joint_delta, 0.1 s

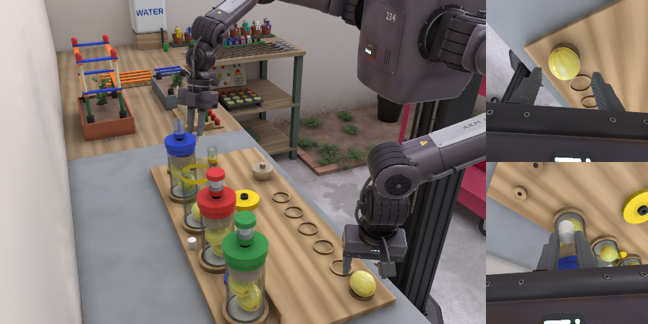R joints 103 38 -119 85 -54 13 89, 592 -181 187, 17 20 -96, -78 63 -1, 20. L joints 99 83 -125 104 -65 10 -5, 347 389 97, -10 -24 -97, 91 -41 0, 66. Torso joints 803. Base. Camera 766 952 727, -24 -84 -49, -96 27 -1

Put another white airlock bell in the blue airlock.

R552481534486430544507495 L500500500499500500500500 B500500500
